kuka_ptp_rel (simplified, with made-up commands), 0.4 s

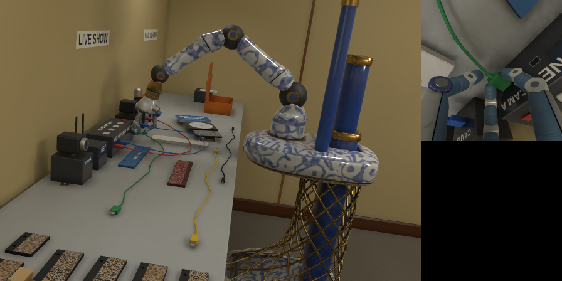R joints 6 48 17 83 -23 36 9, 668 51 47, 26 1 -96, 94 20 26, 22, tips 0 -23 147, 21 12 151, -10 3 148. Torso joints 527. Base. Camera 254 1697 508, 7 -96 -27, -99 -10 12

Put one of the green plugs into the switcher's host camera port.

PTP_REL {A1 0.08, A2 -1.09, A3 -0.10, A4 1.83, A5 0.01, A6 -0.78, A7 0.32}
GRIP(7.2)
